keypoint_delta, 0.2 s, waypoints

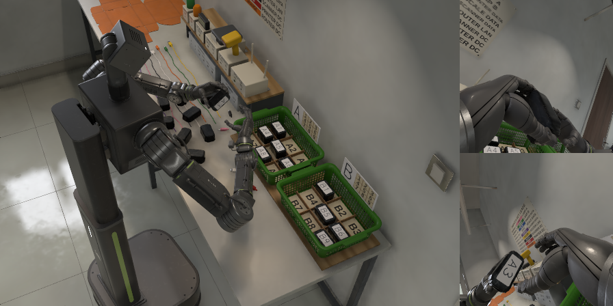R 35 1315 1428, -59 0 81, 70 -50 51, 66, tips 13 0 105, 18 79 105, 4 78 105, -11 79 102, -24 80 90. L -33 1298 1506, 59 0 -81, -70 50 -51, 78, tips 12 7 104, 18 -83 105, 3 -84 105, -11 -83 102, -23 -78 91. Base. Camera 2370, 1 73 68, 100 -1 0

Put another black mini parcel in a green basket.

R499500501503491502495507497t500508501i500495501m500498500r500499500l500499500 L501501496513496509487502492t500481503i499513502m500507500r500503501l500500500 B500500500
